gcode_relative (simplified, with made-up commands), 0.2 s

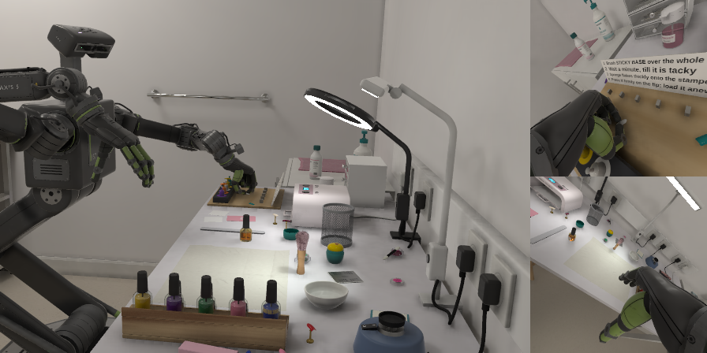R 342 -478 203, 0 0 -100, 100 0 0, 96, tips 15 -12 123, 21 106 124, 4 106 125, -13 107 122, -28 104 102. L 524 215 6, 14 -7 -99, -64 -77 -3, 0, tips 18 -35 106, 19 -54 108, 7 -44 69, -10 -41 61, -22 -40 56. Base. Camera 741 -1560 455, -9 97 -21, 100 9 3

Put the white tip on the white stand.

T2 G91 G1 X-0.3 Y-5.0 Z0.5 A-0.2 B0.5 C-3.7 S0.0
